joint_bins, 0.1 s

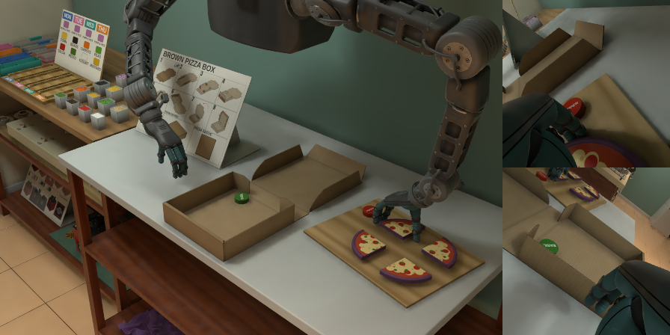R joints -14 59 -41 124 61 -43 -53, 211 -160 948, 0 1 -100, 2 100 1, 88, tips 15 -5 125, 21 98 125, 4 98 125, -12 99 121. L joints -37 86 -63 98 3 26 -17, -70 427 882, -1 -1 -100, 15 99 -2, 96, tips 16 10 123, 21 -104 125, 4 -104 126, -12 -105 122. Torso joints 593. Base. Camera 1133 1084 1793, -62 -62 -49, -71 71 0

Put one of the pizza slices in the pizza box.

128 127 128 128 128 128 128 235 128 128 128 128 128 128 128 128 128 128 128 128 126 131 128 131 133 128 124 228 128 124 128 128 131 128 128 130 128 128 130 128 128 128 128 128
